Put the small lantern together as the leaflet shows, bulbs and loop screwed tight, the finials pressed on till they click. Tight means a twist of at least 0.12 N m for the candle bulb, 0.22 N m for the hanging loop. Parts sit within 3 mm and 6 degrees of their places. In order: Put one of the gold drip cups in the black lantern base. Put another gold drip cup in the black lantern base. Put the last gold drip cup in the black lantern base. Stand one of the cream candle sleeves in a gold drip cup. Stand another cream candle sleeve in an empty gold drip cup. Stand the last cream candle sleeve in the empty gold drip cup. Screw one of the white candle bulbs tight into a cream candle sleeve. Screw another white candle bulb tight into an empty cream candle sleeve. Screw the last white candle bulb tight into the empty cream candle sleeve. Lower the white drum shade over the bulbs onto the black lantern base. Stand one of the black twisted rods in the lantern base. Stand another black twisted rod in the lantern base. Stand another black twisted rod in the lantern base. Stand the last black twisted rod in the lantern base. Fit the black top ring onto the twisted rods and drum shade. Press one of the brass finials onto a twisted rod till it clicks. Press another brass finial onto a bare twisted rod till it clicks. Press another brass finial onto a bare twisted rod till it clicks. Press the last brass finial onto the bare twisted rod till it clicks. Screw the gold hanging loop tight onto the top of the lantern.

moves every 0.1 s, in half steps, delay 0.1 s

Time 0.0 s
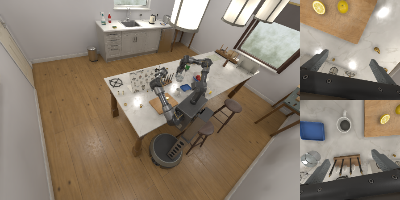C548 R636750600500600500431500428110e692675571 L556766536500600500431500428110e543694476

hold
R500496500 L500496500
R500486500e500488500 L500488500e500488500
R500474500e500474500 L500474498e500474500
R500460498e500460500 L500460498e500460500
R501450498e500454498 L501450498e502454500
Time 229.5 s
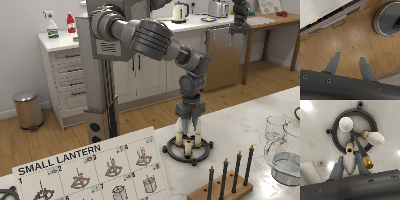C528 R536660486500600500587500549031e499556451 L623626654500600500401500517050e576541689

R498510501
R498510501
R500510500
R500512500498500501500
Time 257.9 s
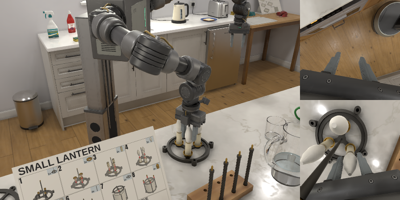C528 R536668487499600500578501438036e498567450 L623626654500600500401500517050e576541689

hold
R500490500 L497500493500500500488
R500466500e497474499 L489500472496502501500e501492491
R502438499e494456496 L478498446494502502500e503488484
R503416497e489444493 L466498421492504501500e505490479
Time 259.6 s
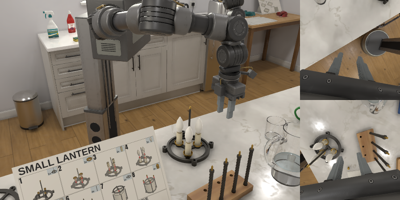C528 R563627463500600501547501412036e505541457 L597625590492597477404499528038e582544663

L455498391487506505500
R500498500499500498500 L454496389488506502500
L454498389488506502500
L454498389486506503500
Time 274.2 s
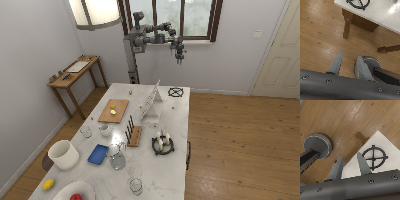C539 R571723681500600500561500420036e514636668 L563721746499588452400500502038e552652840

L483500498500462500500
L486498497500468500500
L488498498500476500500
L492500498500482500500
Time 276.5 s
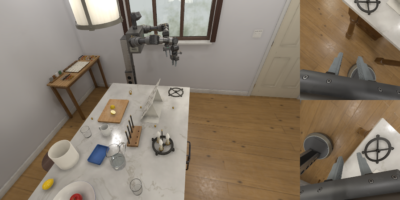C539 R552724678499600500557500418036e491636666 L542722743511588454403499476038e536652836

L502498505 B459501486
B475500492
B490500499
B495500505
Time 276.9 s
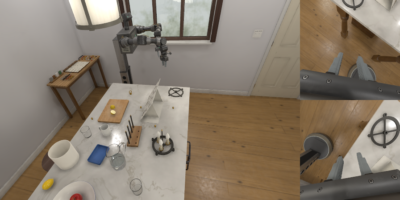C539 R525721675501600500554499416036e469636666 L517720741511588453402501480038e521653833

B491500512
B484500518
B477500524
R482488508 B471499530
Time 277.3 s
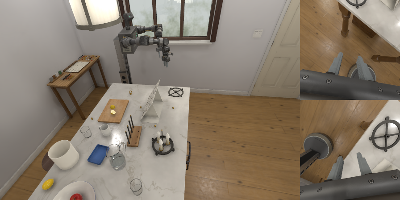C539 R530724679499600500556501417036e469636669 L521723744510588454403499477038e516653838

L487494507 B465499536
B460499541
R506506501 B455498546
B450498552
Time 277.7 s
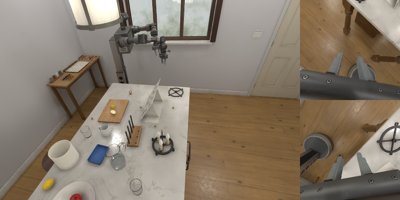C539 R524722695500600500564500423036e468636679 L508721759516588455405500467038e498653851

L500500500 B445497556
R490492501 B442497559
B437496565
B434496566
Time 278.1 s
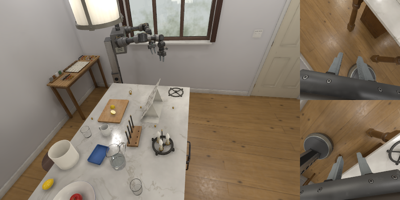C539 R519723719500600500576500435036e465636694 L493722780523588458412500452038e466653869

L500500500 B430496570
B429495572
R499502497 B427495575
B425495576
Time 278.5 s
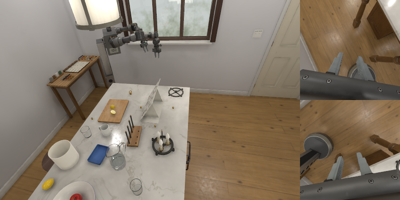C539 R504723747500600500588500452036e457636711 L466722802531588463424500435038e422653883

B424495576
R496496498 B425494577
B423494578
B425494575
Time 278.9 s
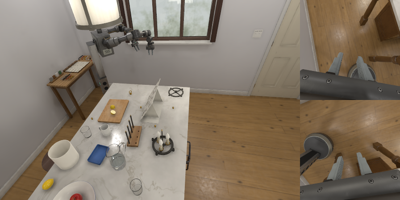C539 R481723775500600500596500473036e444636729 L432721819539588471440500420038e371653888

B426495574
B429495572
B430495571
B433495568
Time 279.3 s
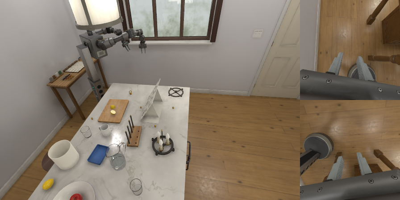C539 R454723795500600500600500495036e427636742 L396721827544588481460500409038e321653881

B436496564
B440496559
R504502497 B444496556
B448497552
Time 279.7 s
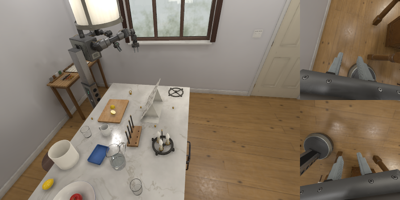C539 R427723808500600500599500514036e411636751 L364721828547588489478500402038e280653867

B453497546
R503500499 B459498540
L504502502 B464498535
B469498529
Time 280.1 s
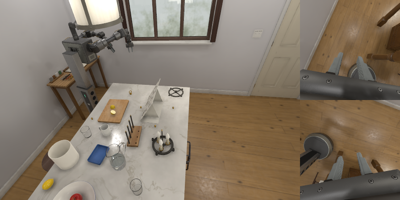C539 R406723814500600500596500529036e398636755 L340721824548588497492500400038e252653851

R503502499 L504502500 B476499523
B482499515
R504502500 L504502500 B488499510
B494499506
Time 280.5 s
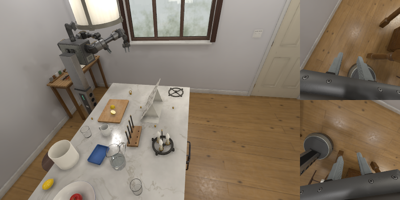C539 R394722814500600500593500536036e391636756 L328721821548588500500500400038e238653841

B496499499
B490499492
R500500500 B480499483
B469500470
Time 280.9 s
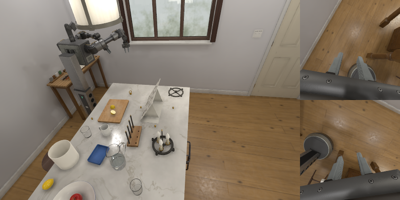C539 R394723813500600500593500536036e390636753 L328722819548588500500500400038e237653837

R495492484 L497492485 B460501457
R499492481 B452502446
R501494482 B445503441
B439504436
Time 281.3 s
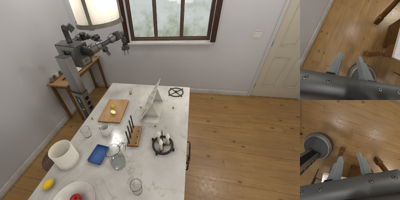C539 R395723785500600500596500527036e387636725 L330722797548588495491500400038e242653823

L498500499500502500500 B434505434
B430505431
R494496499 B429506432
B429506431
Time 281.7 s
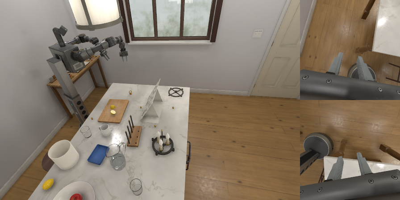C539 R394723732500600500600500510036e374636675 L332722755546588487473500404038e249653798

B429506434
B432505439
B436505443
R498500508 B443504449
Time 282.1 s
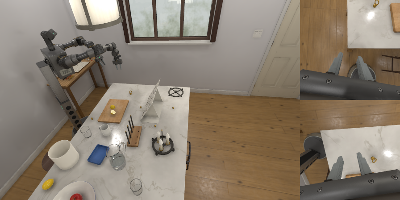C539 R381723675500600501600500490036e351636624 L325722710542588478454500411038e252653769

L498500508 B450504457
B457503465
R503502506 B466502473
L503502506 B476502482
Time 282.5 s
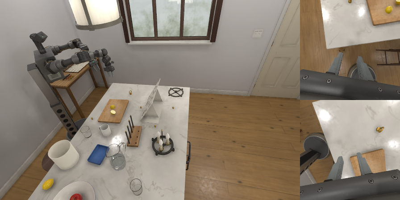C539 R364723637500600501597500476036e328636591 L313721679539588473442500418038e250653748

B486502489
R504502509 B495502495
B502502493
B506501482
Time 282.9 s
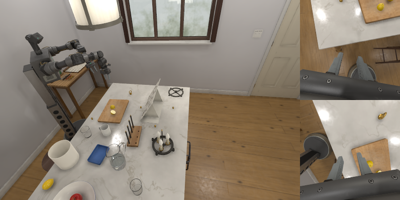C539 R357723627500600501596500473036e320636582 L308721671538588471440500420038e248653742

B509501469
B511501459
R499500490 B513501451
R499500493 B516501442
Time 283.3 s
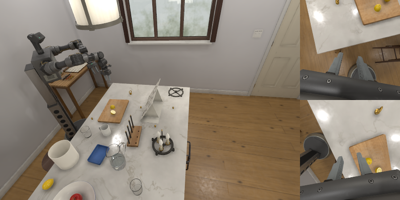C539 R360723618500600500594500467036e319636575 L314722666536588468434500424038e257653739

L501500498 B519500434
B520500427
R500502500 B522500420
L499500497 B524499414
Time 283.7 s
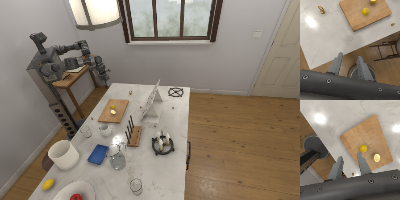C539 R360723592500600500587500452036e313636556 L323722646530588463423500436038e279653728

R498500495 B525499409
B525498406
B526498404
R498498499 B526498405
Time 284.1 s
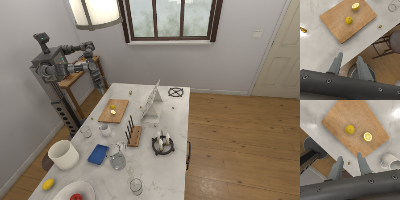C539 R354723556500600500574500433036e300636532 L330722617521588457410500455038e306653707

B526498407
B525498410
B524498414
B522498420
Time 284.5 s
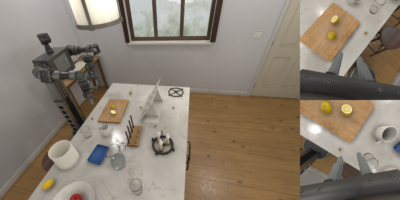C539 R338723520500600500556500417036e280636510 L330722586510588453402500479038e329653679

B520498427
R498498504 B518498436
R500498504 B516499445
R502498505 B514499454
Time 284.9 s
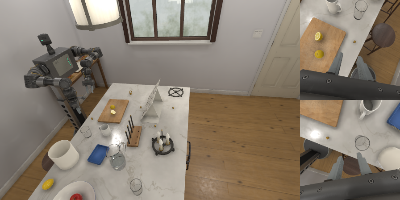C539 R318723495500600500538500407036e259636497 L324722561501588452400500499038e341653652

B510499465
R503498504 L503498504 B507499475
L500498504 B504499487
R502498505 L502498505
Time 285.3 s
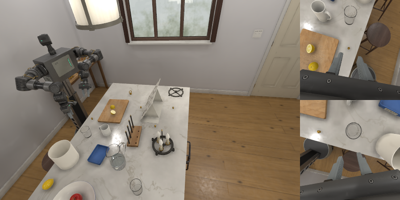C539 R307723483500600500528500404036e248636492 L318722548495588453400500510038e345653637

hold
hold
L499500502500498500500
hold
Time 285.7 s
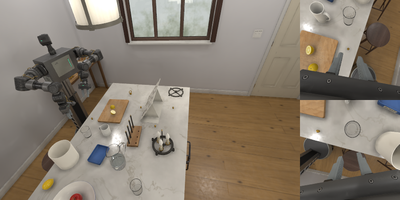C539 R306723483500600500527500404036e247636491 L318721548495588452401500510038e346653636

hold
hold
hold
hold
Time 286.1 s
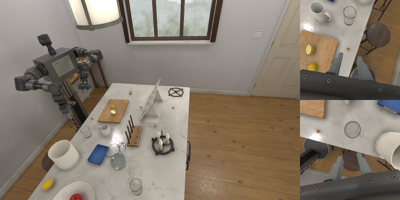C539 R306723483500600500527500404036e248636492 L318722548496588453400500509038e346653636

R484512491500504500500 L500522496500496500500 B500500500
R464528478500510500500 L499548486500494500500
R443544462500516500500 L494576477500490500500
R432552454500518500500 L494590469500488500500
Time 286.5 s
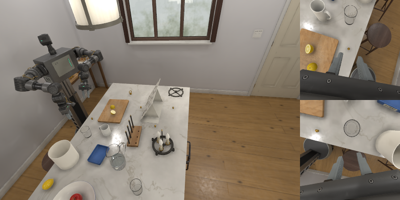C539 R303725482500600500525500403036e245638490 L318726547496588452400500507038e345655635

R426558451500518500500 L492600468500486500500
R425558453500520500500 L496600470498484499500
R428556457500520500500 L496602473498484499500
R433550460500518500500 L496600473498486499500
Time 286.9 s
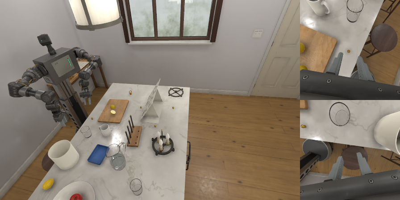C539 R289736472500600500512500401036e234645484 L317744541501588452400500498038e340669629

R445542468500514500500 L495598472498486499500
R460530476500510500500 L496590473498486499500
R478516486 L496574478500488500500
L500552484500492500500
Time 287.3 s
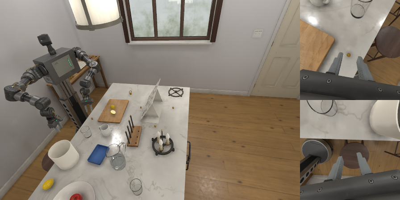C539 R278745465500600500502500400036e225650482 L316764535505588452401500489038e332682624

L499526493
hold
hold
hold
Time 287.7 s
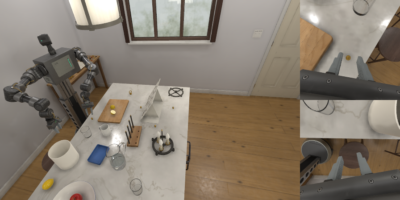C539 R277745465500600500501500400036e224651481 L316771533507588453401500485038e328687621

hold
hold
L501520498
L501542498498500499500
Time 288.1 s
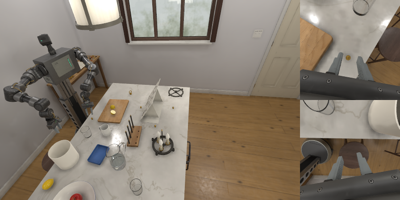C539 R277745465500600500501500400036e224651481 L316771533507588453401500485038e328687621

L500556500
L500554500
L500548500
L499542502
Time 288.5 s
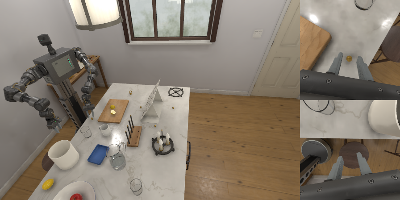C539 R277745465500600500501500400036e224651481 L316780533507588452401500485038e325693621

L499526502
hold
hold
hold
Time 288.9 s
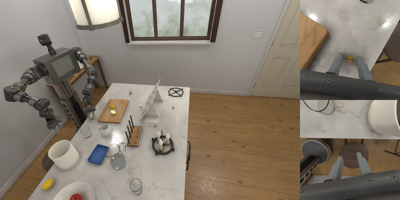C539 R277745465500600500501500400036e224651481 L316786533507588452401500485038e322696621

L500500500500500500462
hold
hold
hold
hold
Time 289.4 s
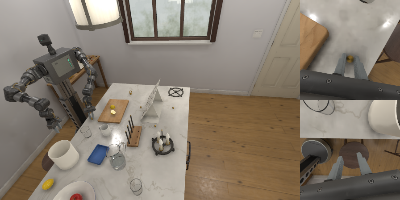C539 R277745465500600500501500400036e224651481 L316786533507588452401500485017e322696621

hold
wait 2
R512492482500498500494 L500480500
R525484459500494500500 L500464500
R537476436498490499500 L502466501
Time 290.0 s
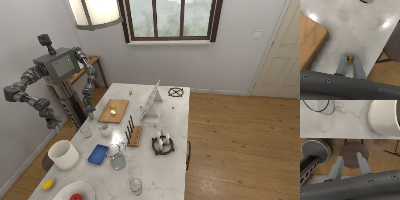C539 R278745464500600500501500400031e225650482 L316785533507588452401500485016e322696621

R542474423498488499500
R545474417499488502500
R542476423499488502500
R534480437500490500500
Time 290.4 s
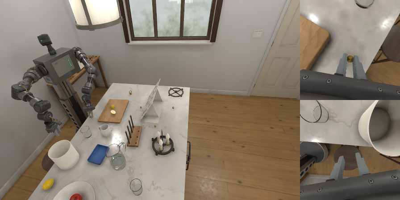C539 R285740449500600500509500400030e239650485 L316781533507587452401500485016e325693621

R526482452498492499500
R516488475e557532529
hold
R501500498
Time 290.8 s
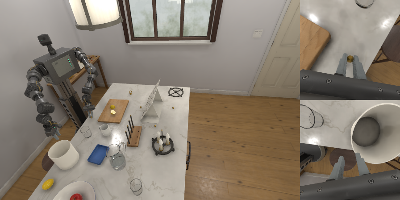C539 R291737440500600500514500401030e257656493 L316781533507588452401500485016e324693621

hold
hold
hold
R517518498
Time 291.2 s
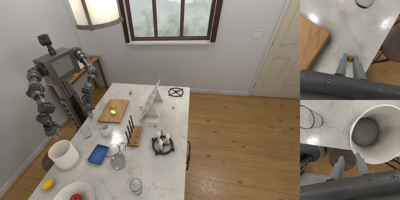C539 R291737439500600500514500401030e258657494 L316781533507588452401500485016e325693621

R522524498501498498500
R518518501
hold
R500500500498500499500
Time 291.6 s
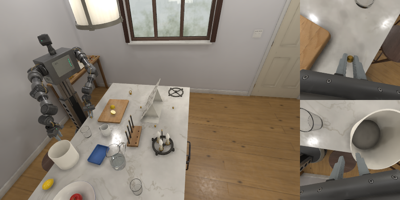C539 R294740439501600500515500401030e261662496 L316781533507588452401500485016e325693621

R497498501
hold
hold
R501500503
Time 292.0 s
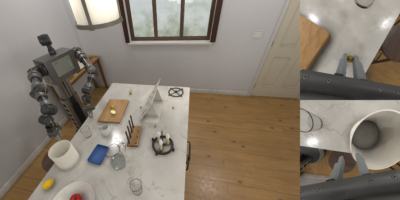C539 R294740439501600500515500401030e261662496 L316781533507588452401500485016e325693621

R500500504 L498500504500498500500 B502500498
R496500507 L493500508 B505500496
R493500510 L490500510 B507500494
R492502511502498501500 L489500512 B509500493
